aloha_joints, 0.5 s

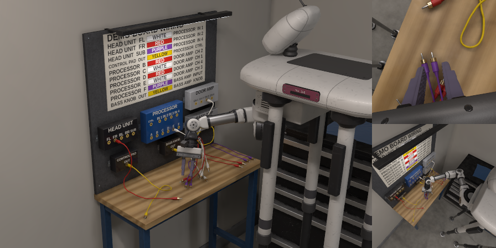R joints 61 81 -102 114 100 -73 -76, 627 60 63, -21 37 -90, 82 58 5, 26. Torso joints 665. Camera -781 1483 1117, 65 -66 -38, -71 -71 0
[1.072, 1.406, -1.789, 1.993, 1.747, -1.268, -1.334, 0.24, 0.665]

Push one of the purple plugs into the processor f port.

[1.311, 1.274, -1.863, 2.164, 1.535, -0.990, -1.513, 0.18, 0.665]
